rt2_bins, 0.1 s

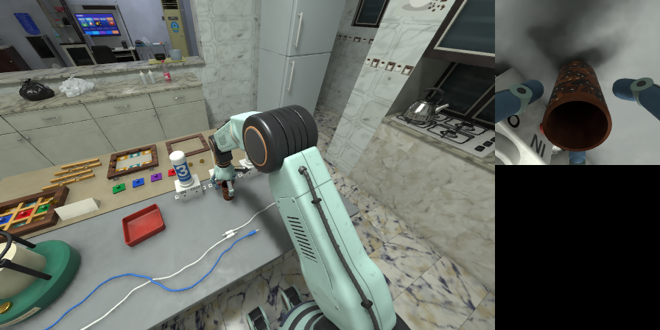R 540 53 74, 0 0 -100, -51 86 0, 73, tips 0 -44 145, 39 23 146, -39 22 145. Base. Camera 50 175 678, 66 -31 -68, -42 -91 0

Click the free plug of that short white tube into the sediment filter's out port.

0 128 128 127 128 128 128 143 128 131 124 124 126 123 132 126 124 128 128 128
